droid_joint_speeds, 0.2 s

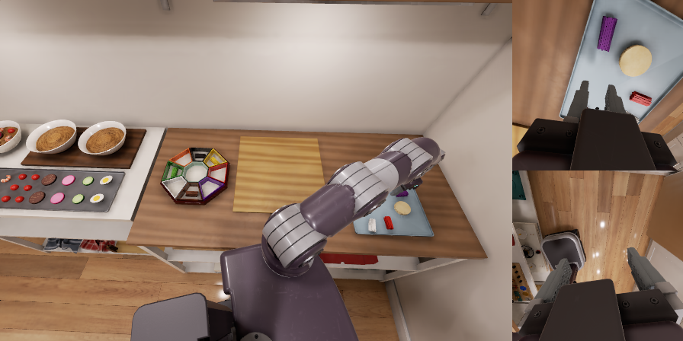R joints 39 28 9 99 0 44 -39, 380 -444 253, 0 0 -100, 0 -100 0, 94. L joints 20 73 10 43 0 53 -22, 583 374 78, 1 0 -100, -4 -100 0, 30. Torso joints 759. Base. Head 78 56. Camera -45 71 843, 12 55 -83, 98 -21 0

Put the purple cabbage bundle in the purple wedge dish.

[0.01, -0.05, 0.01, 0.05, 0.00, -0.02, -0.01, 0.00, 0.01, -0.05, 0.03, 0.05, 0.01, -0.04, -0.02, 0.68, 0.000, 0.224, -0.076, 0.11, 0.00, 0.00]
